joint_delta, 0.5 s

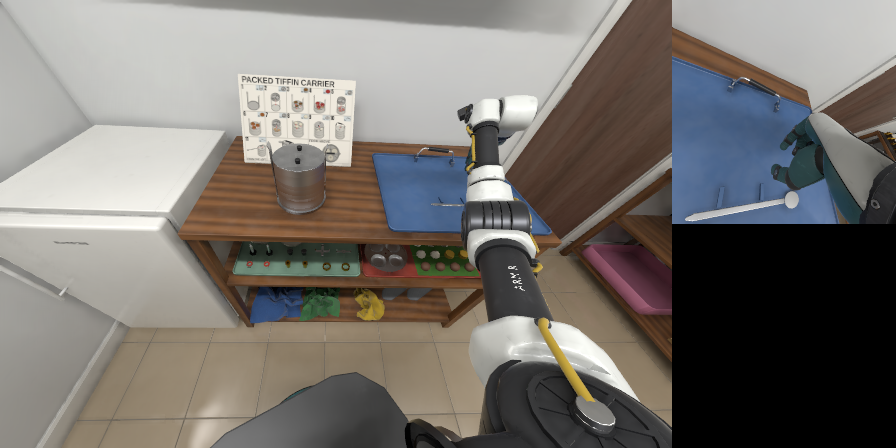R joints 70 48 45 13 -77 14, 528 -727 125, 0 0 -100, 64 -76 0, 14, tips 15 27 124, 15 67 126, 6 44 75, -10 40 66, -21 39 60. Torso joints 233. Base. Head -25 40. Camera 136 -42 507, 60 -32 -74, -42 -91 6

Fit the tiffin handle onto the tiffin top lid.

R507499487495505501501t500500500i500500500m500500500r500500500l500501499 B498483511
